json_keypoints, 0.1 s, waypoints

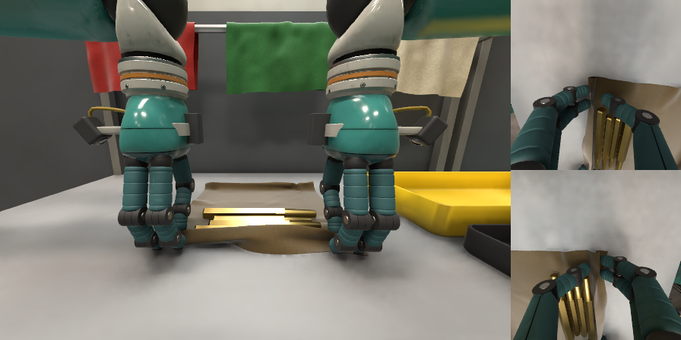R 382 -100 17, 0 0 -100, -100 0 0, 13, tips 0 -16 145, 12 14 146, -12 14 146. L 389 98 17, 0 -1 -100, 100 -1 0, 14, tips 0 16 145, 12 -16 146, -12 -14 146. Base. Head 0 13. Camera 193 0 134, 98 0 -22, 0 -100 0
{"right": {"points": [382.6, -100.6, 136.8, 398.6, -100.2, 16.8, 365.8, -100.1, 16.9], "thumb": [0.0, -16.2, 145.0], "index": [11.5, 13.9, 146.2], "middle": [-11.5, 13.6, 146.4]}, "left": {"points": [389.3, 99.5, 137.5, 406.5, 98.2, 17.5, 372.1, 98.5, 17.5], "thumb": [0.0, 16.3, 145.1], "index": [11.5, -16.0, 146.1], "middle": [-11.5, -14.5, 146.4]}, "base": [0.0, 0.0, 0.000], "head": [0.001, 0.219]}

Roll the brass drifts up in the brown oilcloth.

{"right": {"points": [384.3, -100.6, 135.9, 397.9, -100.2, 15.8, 370.0, -100.1, 15.9], "thumb": [0.0, -13.4, 145.1], "index": [11.5, 11.0, 146.3], "middle": [-11.5, 10.1, 146.5]}, "left": {"points": [391.7, 98.5, 137.7, 405.6, 98.2, 17.7, 376.6, 98.5, 17.8], "thumb": [0.0, 13.4, 145.1], "index": [11.5, -12.8, 146.1], "middle": [-11.5, -10.6, 146.5]}, "base": [0.0, -0.4, -0.001], "head": [0.001, 0.221]}
